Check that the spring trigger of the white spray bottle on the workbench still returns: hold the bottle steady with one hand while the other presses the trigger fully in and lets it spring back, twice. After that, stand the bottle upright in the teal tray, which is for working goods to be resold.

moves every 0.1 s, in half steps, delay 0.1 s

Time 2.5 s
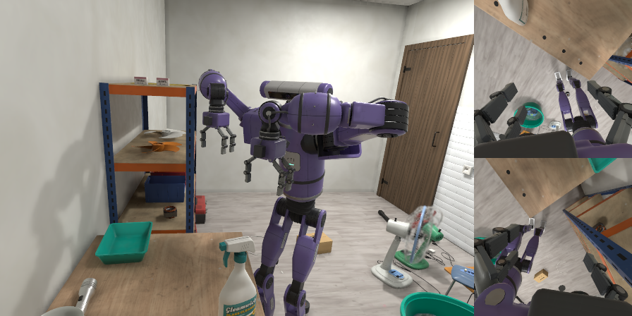C515 R477574545500600500421500561128e464501628 L525584466500600500421500561128e608522451

hold
R500498498
R502490494496500502500
R502474488492498506500e498506506
R505456482488498512500e498506510
R509440476481498515500e498508512
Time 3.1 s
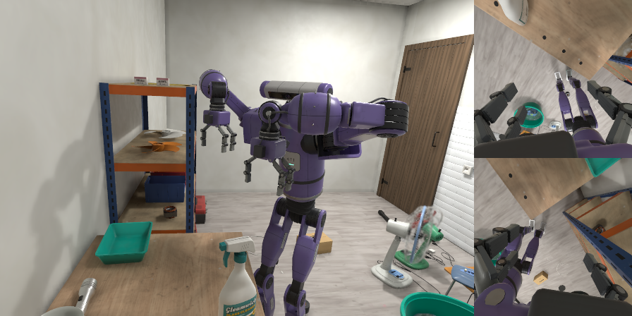C515 R478570543497600496420500560128e464502629 L525584466500600500421500561128e608522451

R513424474475498517500e499510516
R515408477469498519500e499512520
R519394483465500521500e497514522
R522384491461502520500e497516522
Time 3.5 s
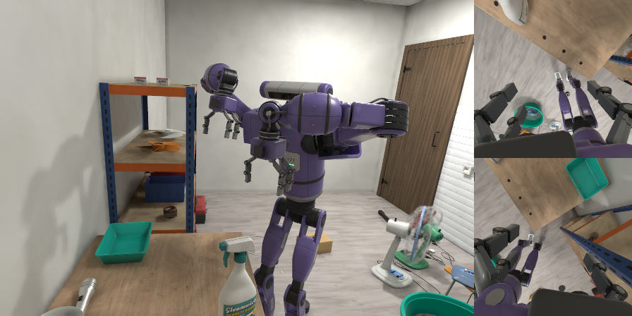C515 R481551538483595475420501559128e463504633 L525584466500600500421500561128e608521451

R526378501457502520500e497520524
R528372513453504520500e497522526
R527374525451506518500e497522524
R529382537453506514500e497522524
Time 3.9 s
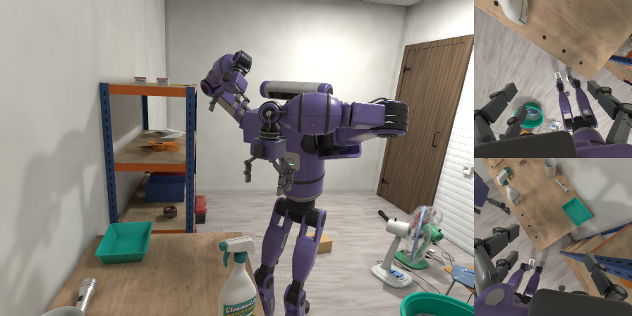C515 R486524540469578446421510560128e463509638 L525584466500600500421500561128e608522451

R528392545455506512500e497522522
R524406549458506510500
R520422549462506506500
R518438543470504505500
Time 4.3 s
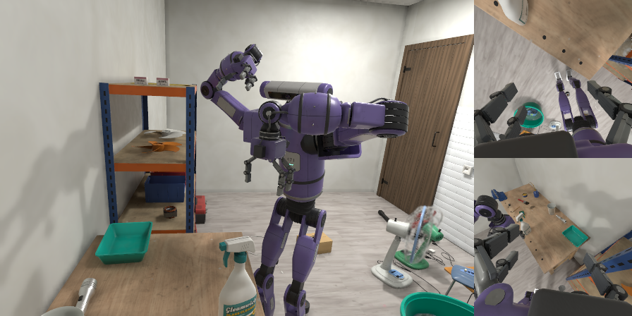C515 R492501550460553425422523558128e462514643 L525584466500600500421500561128e608522451

R515456535478502503500
R509474522486502503500
R502490508494502502500
R500498500
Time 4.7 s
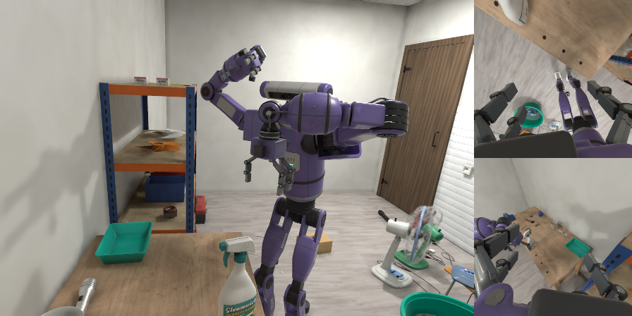C515 R495493557458540419422530555128e462515644 L525584467500600500421500561128e608522451

R500500500
hold
hold
R500494504496500500500
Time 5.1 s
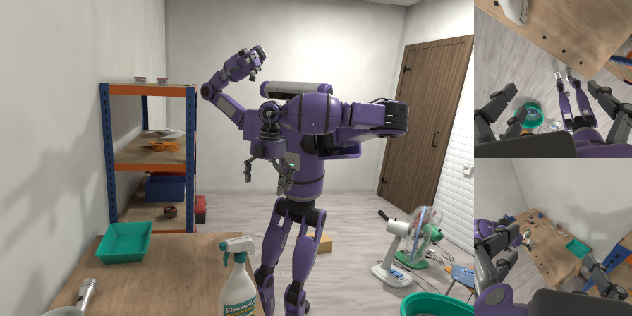C515 R495493557457540419423530556128e462515645 L525584466500600500421500561128e608522451

R503476520486498503500
R508448550472498507500
R513424583458498508500
R516418605448498510500
